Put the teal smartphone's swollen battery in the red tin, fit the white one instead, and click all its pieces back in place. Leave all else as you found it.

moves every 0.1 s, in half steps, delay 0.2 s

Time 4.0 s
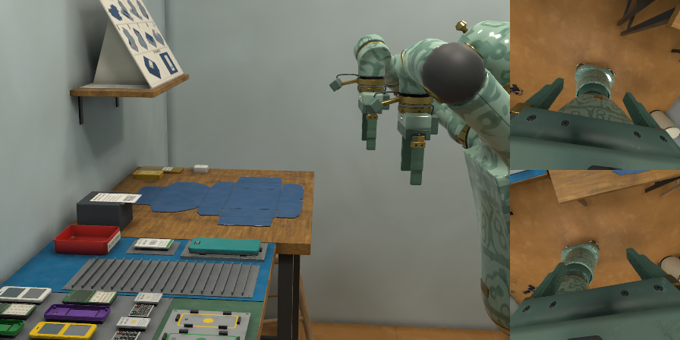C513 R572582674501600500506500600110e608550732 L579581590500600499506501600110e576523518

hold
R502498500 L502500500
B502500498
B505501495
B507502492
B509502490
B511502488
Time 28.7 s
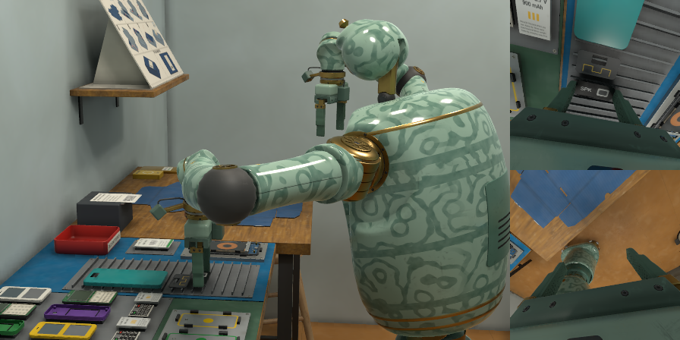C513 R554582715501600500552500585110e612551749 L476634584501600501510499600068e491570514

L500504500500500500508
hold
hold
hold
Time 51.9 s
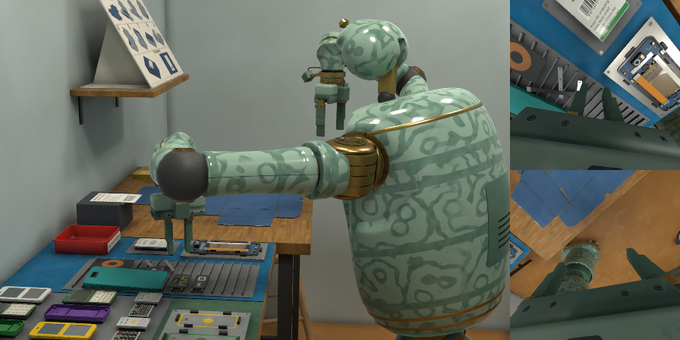C513 R554582715501600500552500585110e612550749 L460630613501600500594499535028e472569542

hold
L502502500
hold
hold
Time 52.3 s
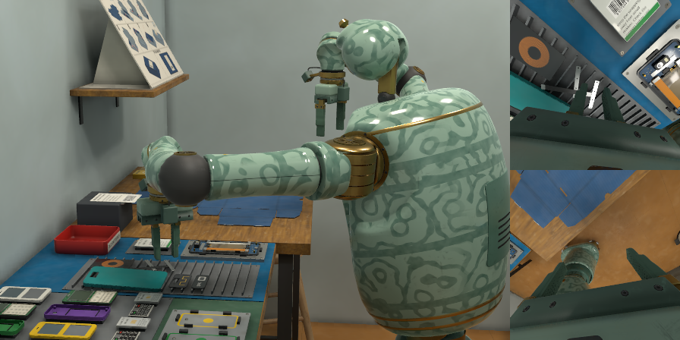C513 R554582715501600500552500585110e612550749 L455631610501600500593499538028e473570540

hold
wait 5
L502500500500500500486
L502502500
L502506500
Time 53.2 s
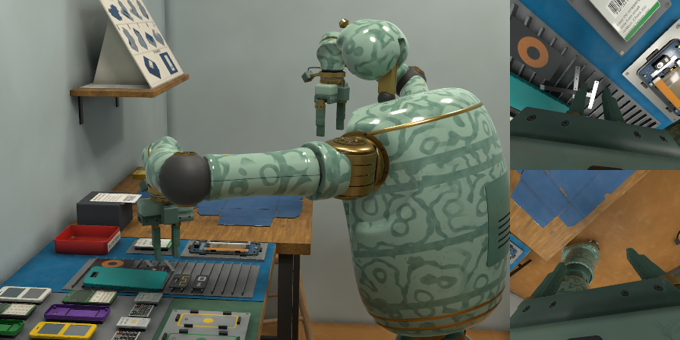C513 R554582715501600500552500585110e612550749 L455632610500600500593500538028e473570541

L502508500
L500510500
L500510500
L500508500
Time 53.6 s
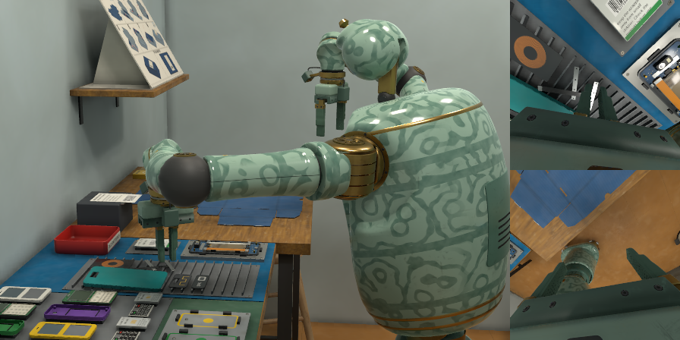C513 R554582715501600500552500585110e612550749 L456633610501600500593500538014e473571541

L502504500
hold
hold
L502502498500500500486
hold
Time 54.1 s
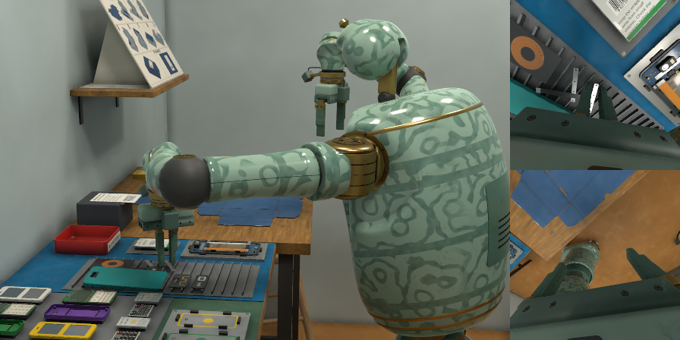C513 R554582715501600500552500585110e612550749 L455635610500600500593500538014e473571541

hold
hold
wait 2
L500492500
L500486500
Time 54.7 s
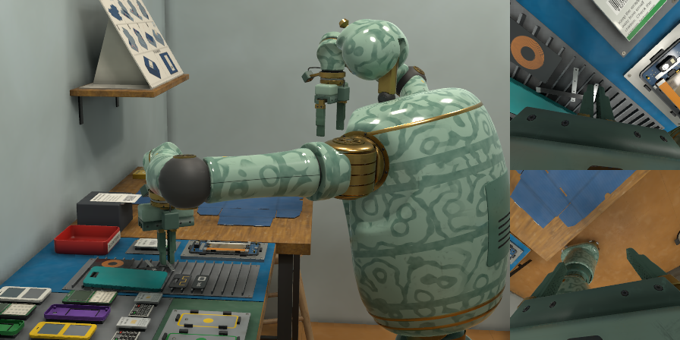C513 R554582715501600500552500585110e612550749 L455635610500600500593500538007e473571541

L502486500
hold
hold
hold
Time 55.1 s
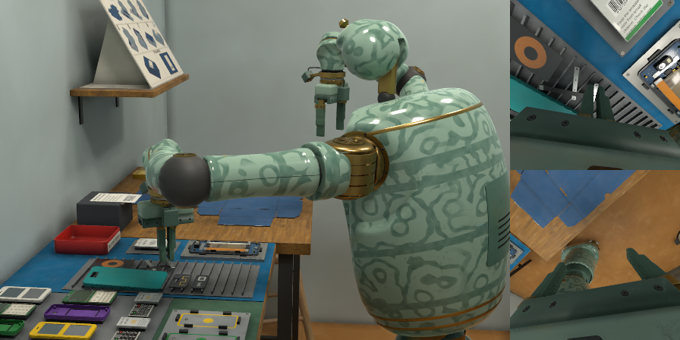C513 R554582715501600500552500585110e612550749 L456633610500600500593500538007e473571541

R502494500 L500494500
R504478498e504482496 L500478500502500502500e506492497
R504460498500500502500e507464491 L502460498e512482497
R504450496e509450489 L504448498e512470499
R504450498e507450489 L502450498e510468503
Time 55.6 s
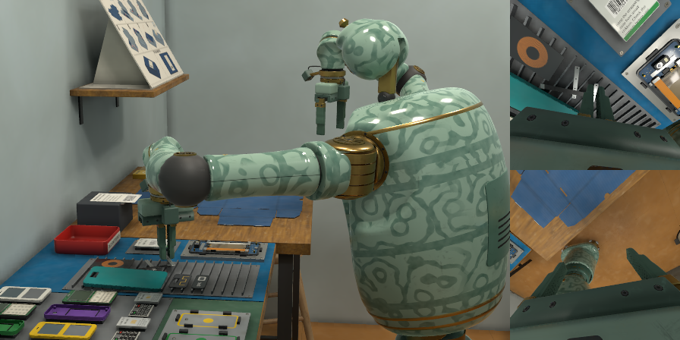C513 R554580715501600500552500585110e612549749 L455631610500600500593500538007e473570540

R500456502e505452489 L500456500e509468505
R498464502e505456491 L500464500e509472505
R498478500e503466494 L500480500e509480505
R498492500500500498500 L500494500500500500500e504494504
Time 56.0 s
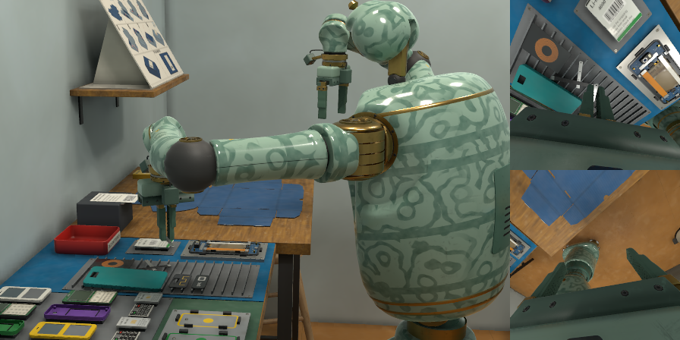C513 R554569715500600500552500585110e614538747 L456620610500600501593500538007e476563540

R498502502 L500502500
R498502502500500500500
hold
hold
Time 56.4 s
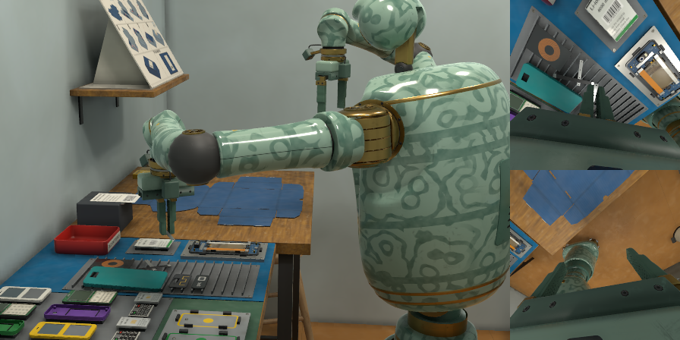C513 R554567715501600500552500585110e614534746 L456618610500600500593500538007e477561541

L515502488
L532510476
L552518462
L565524451498498500500
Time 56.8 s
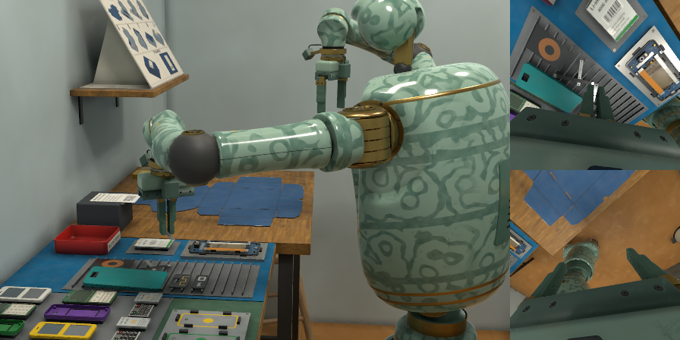C513 R554567715501600500552500585110e615534746 L456618609500600500593500538007e477561540

L572528444
L574528444
L574532444
L571532448500498498500
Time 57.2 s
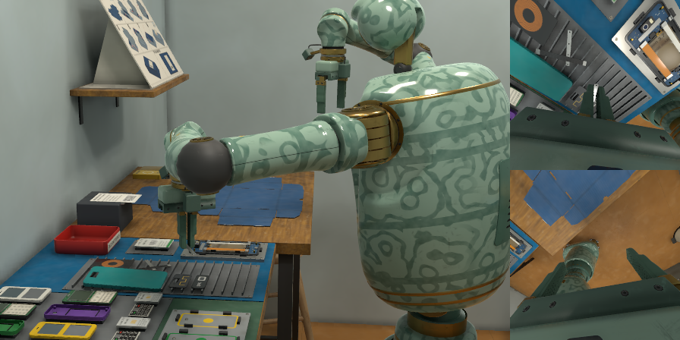C513 R554567715501600500552500585110e615534746 L469623600499600500592501538007e483562529

L556528458
L539524470
L522518483
hold
